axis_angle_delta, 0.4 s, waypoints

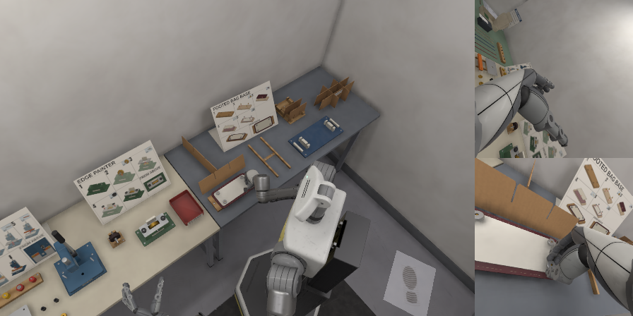R 394 -303 46, 0 0 -100, 68 -74 0, 14, tips 16 34 134, 26 63 135, 7 65 136, -11 46 60. L 508 452 488, 57 -81 17, -82 -57 2, 104, tips 9 10 133, 25 -112 135, 7 -113 135, -11 -113 131. Base. Camera 146 596 1735, 19 -51 -84, -91 -41 4

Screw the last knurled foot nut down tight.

right position: 0.0 0.0 0.1; rotation: 0.00 -0.01 1.00 32.0; gripper: 1.7; thumb: 0.0 -0.2 0.0; index: 0.0 0.2 0.0; middle: 0.0 0.1 0.0; ring: 0.0 -0.1 0.1
left position: 0.0 0.0 0.0; rotation: 0.98 -0.20 -0.02 0.1
base: 0.0 0.0 0.0
